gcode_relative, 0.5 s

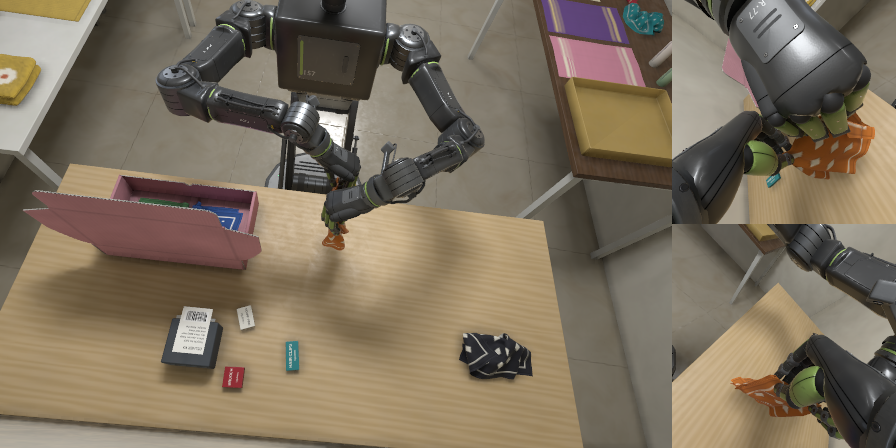R 446 73 291, 13 -1 -99, -3 100 -1, 1, tips 13 34 124, 20 50 125, 3 49 127, -13 48 122, -28 49 109. L 546 79 286, 12 0 -99, -3 100 0, 0, tips 15 -41 125, 21 -56 126, 3 -54 126, -12 -49 122, -28 -50 109. Base. Camera 937 26 1082, -43 5 -90, -8 99 10

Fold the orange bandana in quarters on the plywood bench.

T1 G91 G1 X0.3 Y-0.7 Z0.6 A0.0 B0.0 C0.0 S0.0
T2 G91 G1 X-0.2 Y-1.4 Z0.2
M100 (base) 0.2 59.6 -0.1
